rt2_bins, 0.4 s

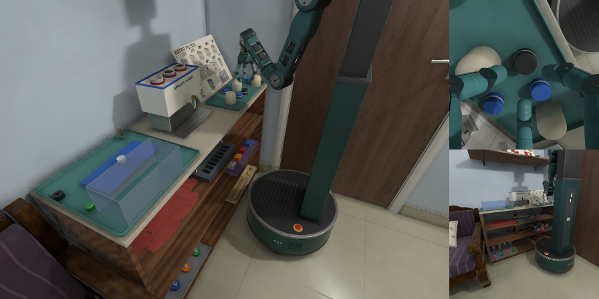R 404 -182 873, 0 0 -100, -45 89 0, 45, tips 0 -31 152, 27 15 153, -27 15 153. Base. Camera -75 1032 1362, 36 -71 -61, -90 -44 -2

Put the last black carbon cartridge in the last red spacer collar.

0 127 128 92 126 129 126 177 128 128 128 128 128 128 128 128 128 128 128 128
